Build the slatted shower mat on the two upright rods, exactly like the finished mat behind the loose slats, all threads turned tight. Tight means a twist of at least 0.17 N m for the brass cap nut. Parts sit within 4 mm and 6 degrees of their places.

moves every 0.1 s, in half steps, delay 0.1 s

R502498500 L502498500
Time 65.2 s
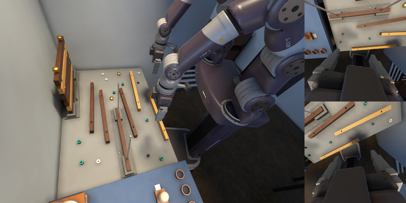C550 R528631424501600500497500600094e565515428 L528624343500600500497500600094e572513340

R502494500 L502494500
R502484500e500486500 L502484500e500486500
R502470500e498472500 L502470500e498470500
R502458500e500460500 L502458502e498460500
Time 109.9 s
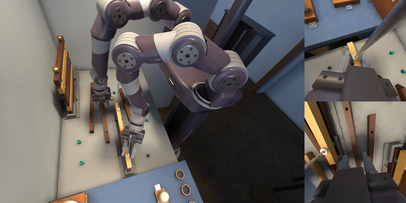C550 R460677375500600500405500469044e476551387 L502672308487576436402500521034e494562346

R502574502 L516480547499514492500
R502572502 L522488529502524486500
R502560500 L525496509506530485500
R502538498 L523500497508530483500
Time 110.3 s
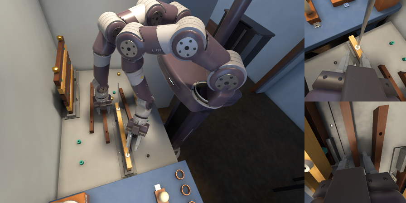C550 R461692376501600500405501469044e475566386 L505669316483577439406507534034e496559356

R502520498500502502460 L521502493510530483500
R502508500500502502460 L517504494514530484500
R500500500500500500473 L519506495518530486500
L519506493520530489500
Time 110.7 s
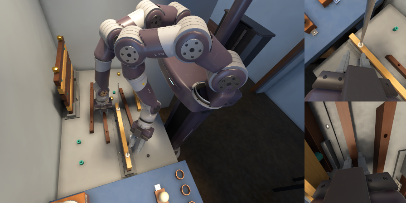C550 R461697375500600500405500470020e476572387 L509669314480585450418514556034e496558348

L517508492519530491500
L517508494519530495500
L517508494519532496500
L515510496518532500500
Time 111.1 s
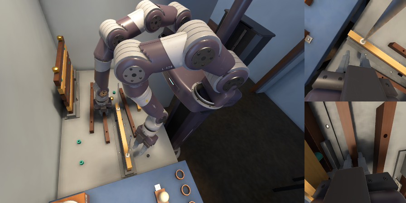C550 R460697375500600500405500469020e476572387 L513672312475592471438508578034e499557322

R502496502 L516510498516532504500
R502486502 L516510502513534508500
R502468500 L514508504511536510500
R500444498 L513508506507534511500
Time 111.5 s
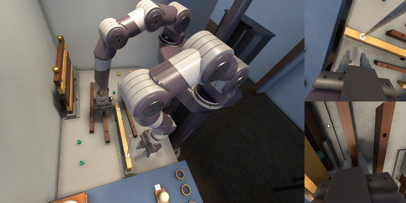C550 R461695375500600500405500469020e476571387 L516674312467593486457498590034e506560305

R503424496 L513506508504532515500
R506412487 L513506510502532518500
R510404473 L511506510497530522500
R513402463 L511504510495528524500
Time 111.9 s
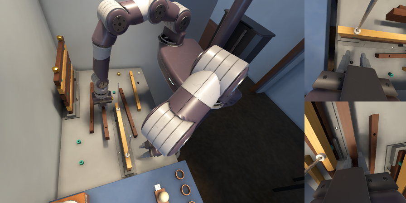C550 R461678373500600500405500470020e477556385 L519676313454589497482493598034e520566289

R516404458 L513502508493524525500
R516406454 L517504506491516525500
R516406454 L519506507489506523500
R518406456500498500500 L518504504494498515500
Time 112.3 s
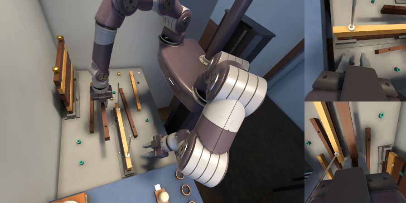C550 R465657363500600500405500470020e484538382 L522677314438579500498498600034e541575278

R520406454500496500500 L514502504499494506500
R522408455 L508502503
R526408457498502498500 L502500502500498500500
R534408458
